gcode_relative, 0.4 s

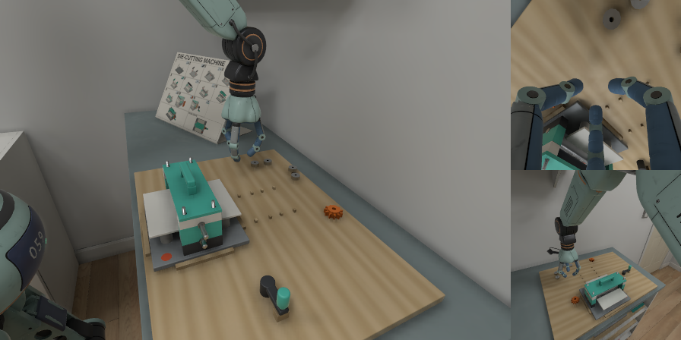R 538 77 939, -2 2 -100, 36 -93 -3, 36, tips 0 -26 146, 23 13 146, -22 13 147. Base. Camera 308 -504 1237, 37 79 -49, 91 -41 3

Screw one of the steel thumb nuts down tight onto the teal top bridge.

G91 G1 X47.0 Y36.4 Z-27.3 A-1.0 B-0.6 C31.7 S35.7
